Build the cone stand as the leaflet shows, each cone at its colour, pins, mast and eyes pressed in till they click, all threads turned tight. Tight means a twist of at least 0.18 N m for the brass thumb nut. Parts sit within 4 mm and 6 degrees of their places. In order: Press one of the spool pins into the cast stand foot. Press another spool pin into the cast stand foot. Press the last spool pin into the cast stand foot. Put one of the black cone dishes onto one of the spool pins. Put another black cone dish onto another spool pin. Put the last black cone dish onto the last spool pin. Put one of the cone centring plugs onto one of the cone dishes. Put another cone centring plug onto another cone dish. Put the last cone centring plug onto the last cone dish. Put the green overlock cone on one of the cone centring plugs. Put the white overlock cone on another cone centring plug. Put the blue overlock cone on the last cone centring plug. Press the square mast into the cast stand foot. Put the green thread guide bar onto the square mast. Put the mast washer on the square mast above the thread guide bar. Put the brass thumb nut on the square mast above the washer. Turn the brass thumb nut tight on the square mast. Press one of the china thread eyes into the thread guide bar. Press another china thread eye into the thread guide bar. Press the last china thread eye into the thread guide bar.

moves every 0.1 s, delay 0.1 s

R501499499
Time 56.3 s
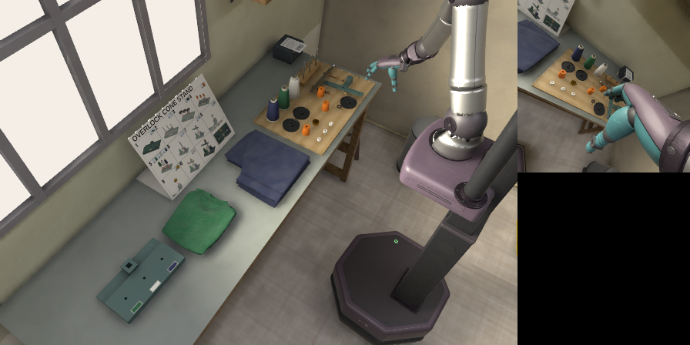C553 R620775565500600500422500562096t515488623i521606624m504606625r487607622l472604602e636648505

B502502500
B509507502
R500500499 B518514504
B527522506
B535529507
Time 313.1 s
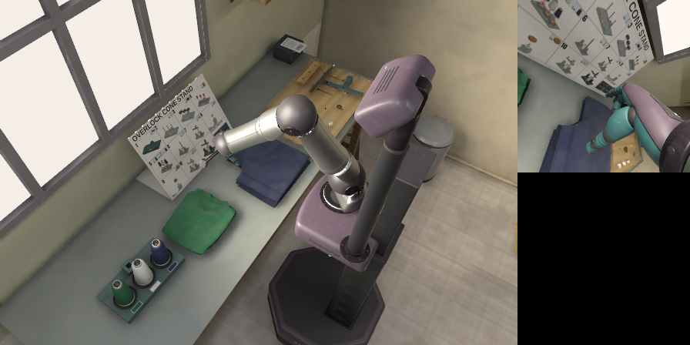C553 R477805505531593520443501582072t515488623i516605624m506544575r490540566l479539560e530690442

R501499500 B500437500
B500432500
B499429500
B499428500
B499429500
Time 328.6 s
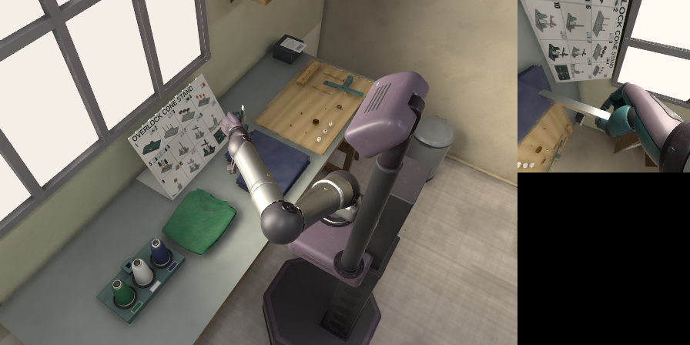C553 R484773500547550573416500554003t516535624i516560625m506545563r490543556l478542551e512718369

B500568500
B500565501
B500562501
B500557500
B500553500
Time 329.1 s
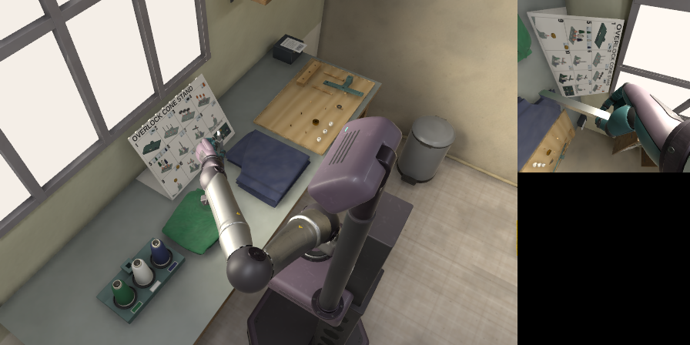C553 R466773472546550573416500554003t516535624i516560625m506545563r490543556l478542551e494718342

B500548500
B500543501
B500537500
B500532500
B500526500
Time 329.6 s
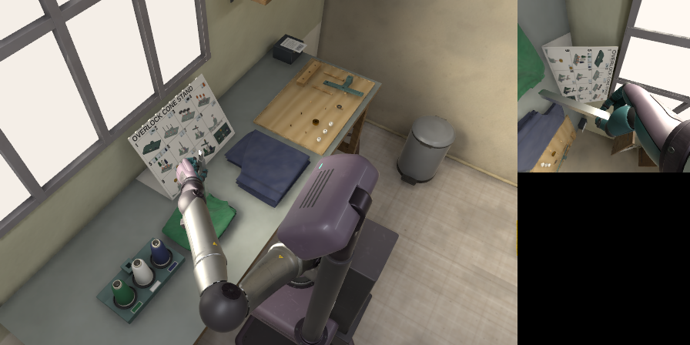C553 R454773454546550573416500554003t516535624i516560625m506545563r490543556l478542551e483718324

B500519500
B500512500
hold
hold
hold
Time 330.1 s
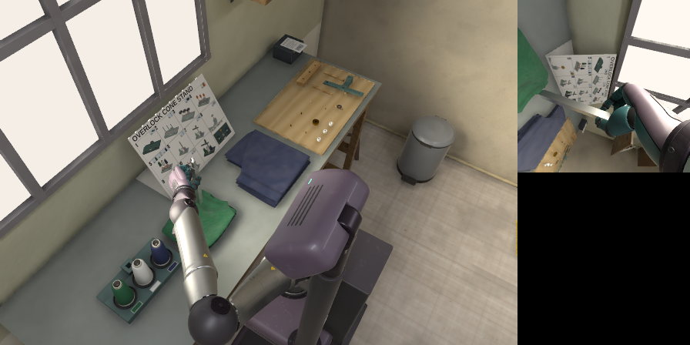C553 R452773449546550573416500554003t516535624i516560625m506545563r490543556l478542551e479718319

R498493497
R493487493
R483484485
R474487478
R462491469t500515495i502484494
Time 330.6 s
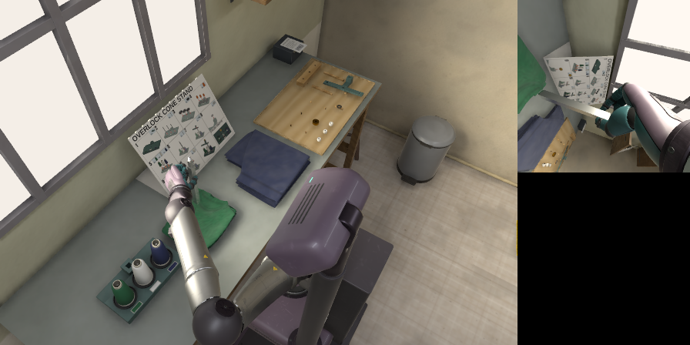C553 R445768444546550573416500554003t516535624i516560625m506545563r490543556l478542551e482719316

R454496462
R449500458
R448502457500501500500
R448503457
R448505457
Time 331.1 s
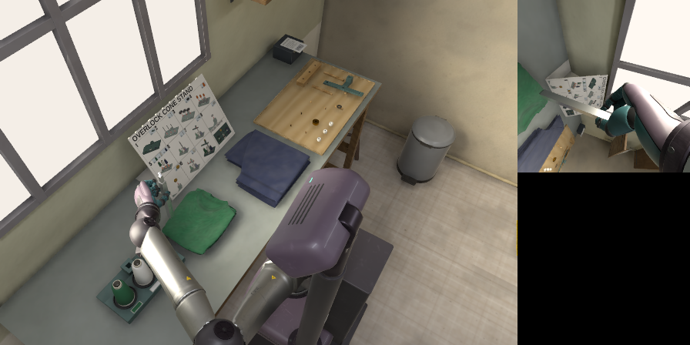C553 R423769426547549573416500554003t516534624i516560625m506545563r490543556l478542551e481730310

R448508457
R448511458e486526499
R450517459e483529501
R453524461e481531503
R460532467499501501500
